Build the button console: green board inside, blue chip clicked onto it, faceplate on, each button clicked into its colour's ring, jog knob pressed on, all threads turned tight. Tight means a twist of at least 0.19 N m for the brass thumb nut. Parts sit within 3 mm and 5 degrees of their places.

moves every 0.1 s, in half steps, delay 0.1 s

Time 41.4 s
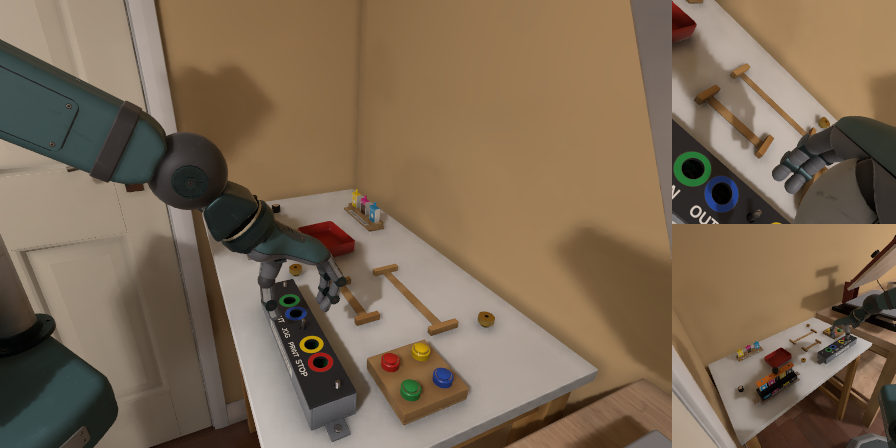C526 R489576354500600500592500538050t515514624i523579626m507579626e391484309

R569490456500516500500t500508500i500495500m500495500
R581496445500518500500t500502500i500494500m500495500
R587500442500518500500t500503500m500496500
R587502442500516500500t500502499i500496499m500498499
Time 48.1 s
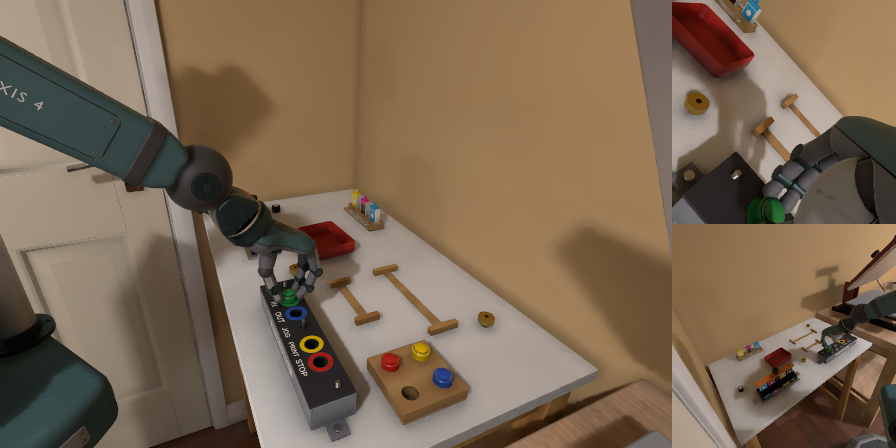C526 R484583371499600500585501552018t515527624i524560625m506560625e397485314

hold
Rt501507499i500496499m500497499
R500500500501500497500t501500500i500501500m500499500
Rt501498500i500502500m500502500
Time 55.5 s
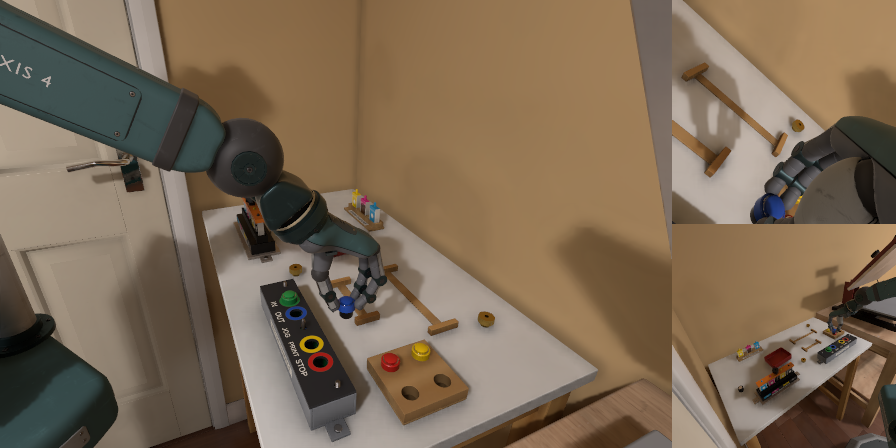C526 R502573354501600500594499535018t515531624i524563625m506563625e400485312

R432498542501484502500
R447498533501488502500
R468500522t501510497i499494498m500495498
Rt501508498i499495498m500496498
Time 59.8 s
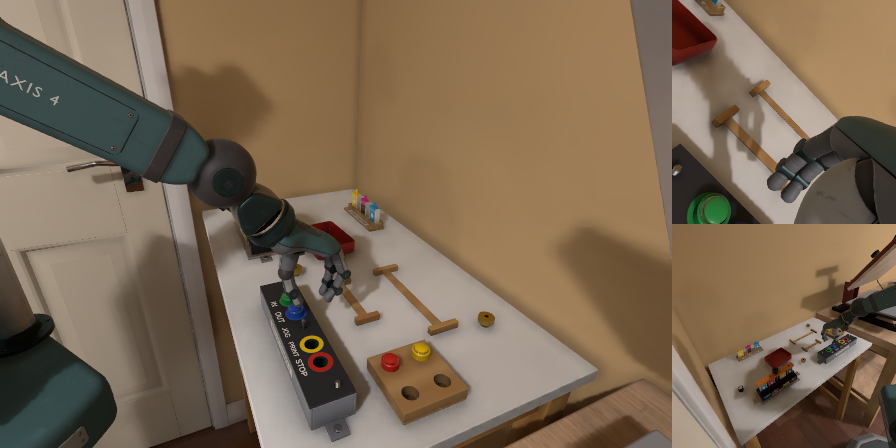C526 R492580366499600499589502545031t514524624i524569626m507570625e400485314

R548456476501510497500t501500501
R573470463501514497500t499500500
R588490457501516497500
R593500454500516500500
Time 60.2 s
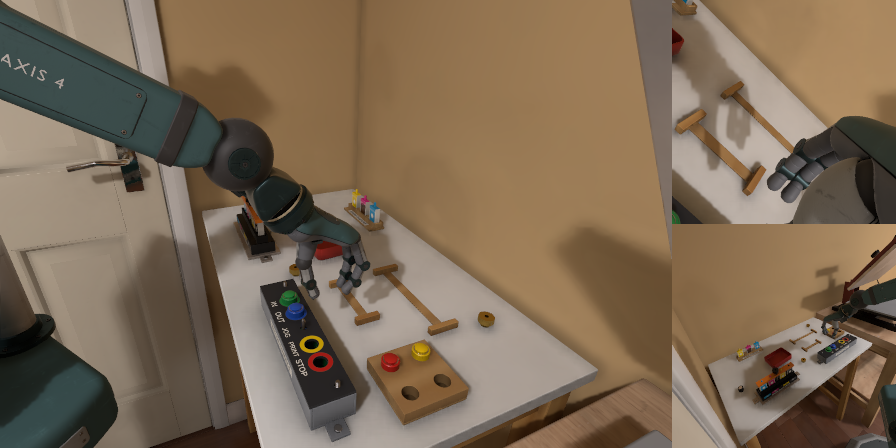C526 R504574360500600500592500539031t516524625i524569626m507570625e406486315

R592500452500516500500
R585500456499514498500
R574500460501512497500
R562500467499510498500
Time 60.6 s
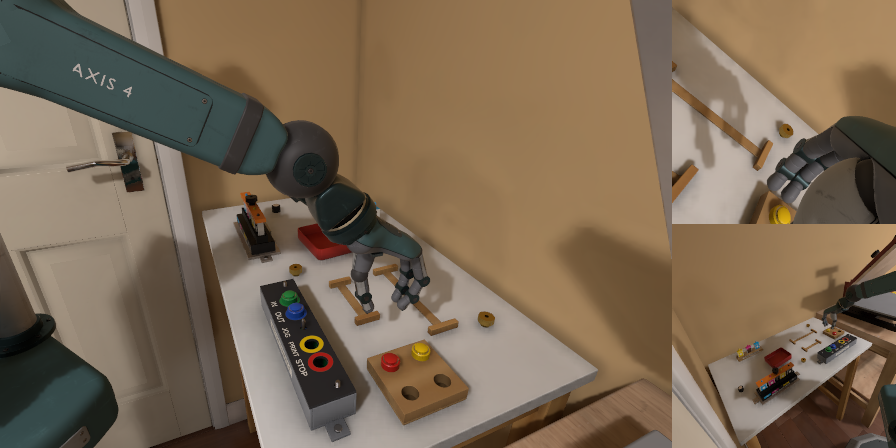C526 R520574353499600500595501530031t515524625i524569626m507570625e415489316

R549500473499506498500
R529500482499504498500
hold
hold
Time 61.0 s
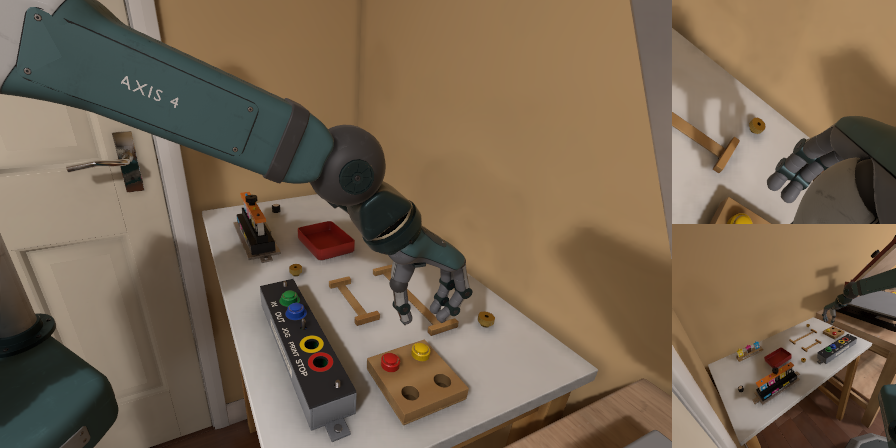C526 R530574348500600500597500525031t515524625i524569626m507570625e422492316

R500500500500500500500
R500500500
hold
hold
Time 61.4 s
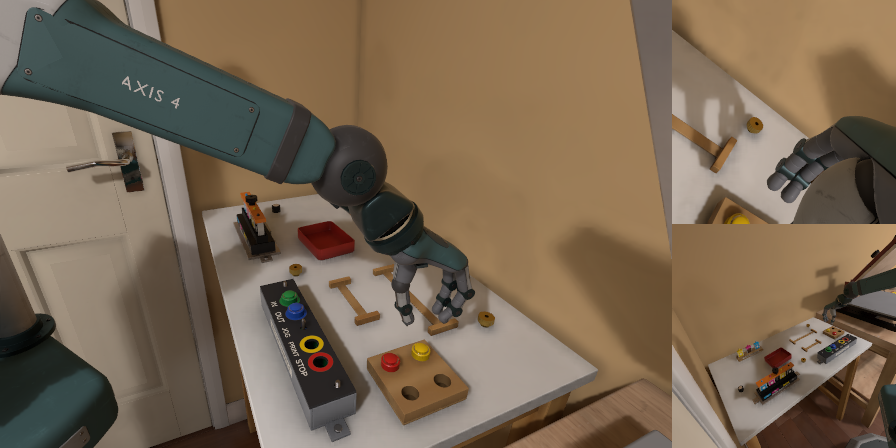C526 R530574348500600500597500525031t515524625i524569626m507570625e422492316

R500508500
R502520499
R503532501
R503540501
R500546500
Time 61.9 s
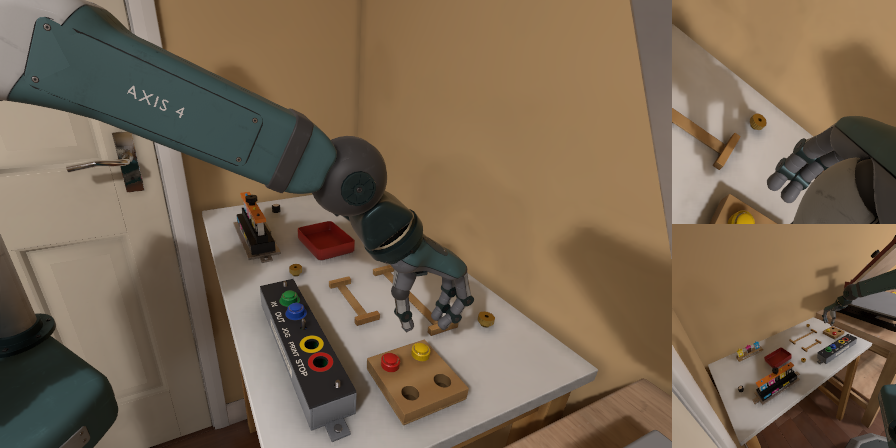C526 R530578348500600500597500525031t515524625i524569626m507570625e424493316

R499546498
R499540498
R500530500
hold
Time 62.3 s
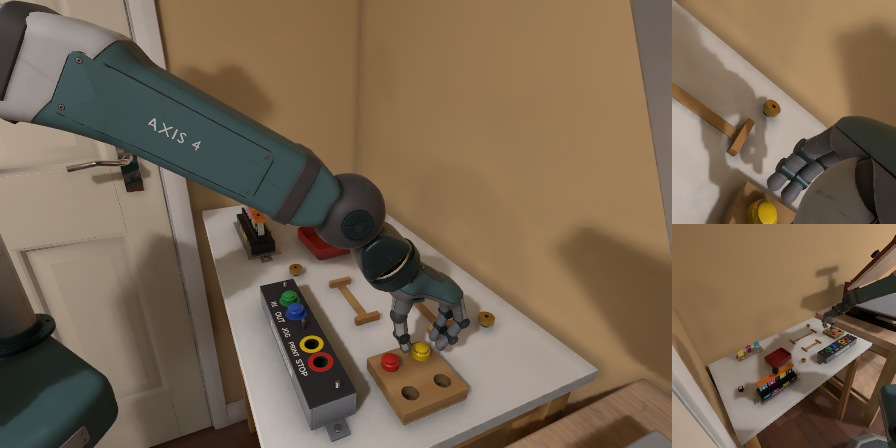C526 R531587348500600500597500525031t515524625i524569626m507570625e427495317

hold
R500500500
hold
Rt500506500i500494500m500495500
hold
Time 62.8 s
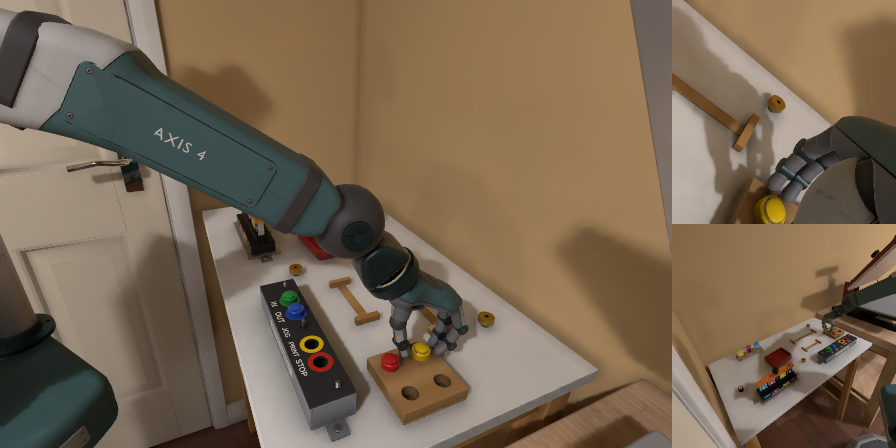C526 R531589348500600500597500525031t515524625i524569626m507570625e428495317

Ri500494500m500495500
Rt500505500i500494500m500495500
Rt500501500m500495500
Ri500499499m500498500
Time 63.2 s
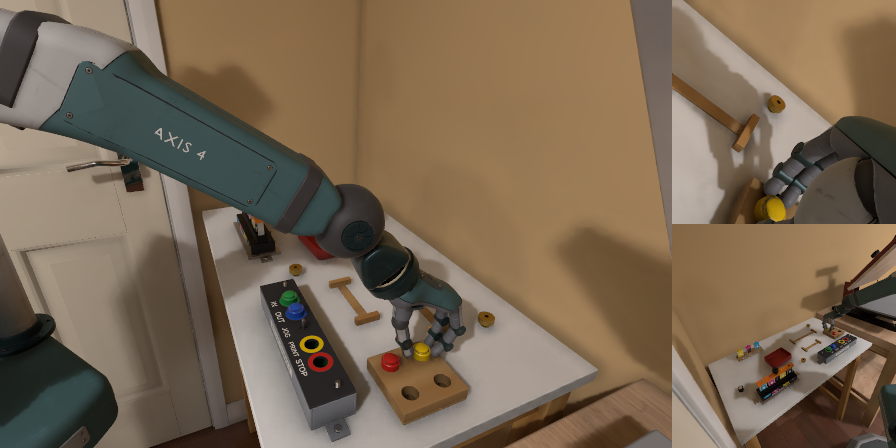C526 R531589348500600500597500525020t515528625i524563626m507564625e428495317

Rt501507498i499497499m500499499
Rt501513496i499495498m500497498
R500496500t502516496i499493498m499495498
R500472500t501514496i499492498m499494498
R496446500
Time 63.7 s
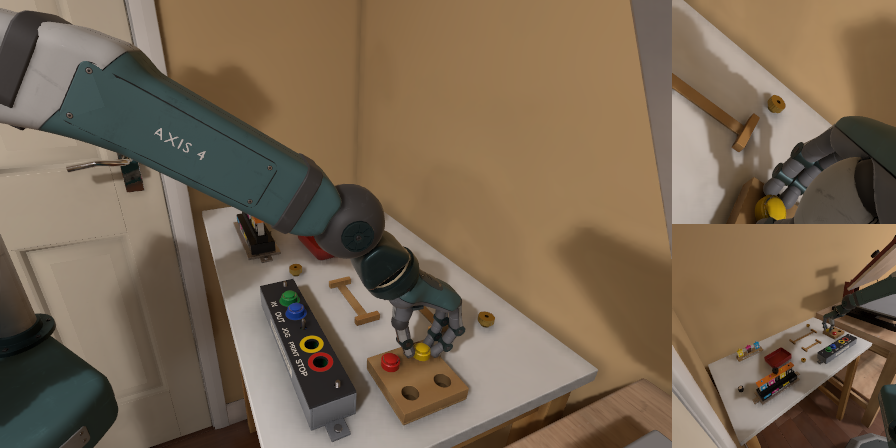C526 R531588348500600500597500525018t515530624i524562626m507563625e428495317

R479430500
R459430500500498500500
R431452499500496500500
R412478498500496500500
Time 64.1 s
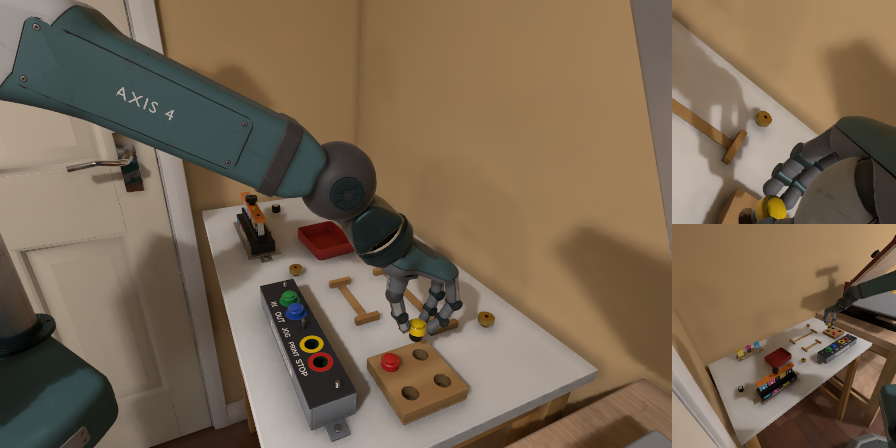C526 R525575348500600500597500526017t515531624i524562626m506563625e416490315

R404492500500494500500
R405494501
R413496499499494503500
R422496499
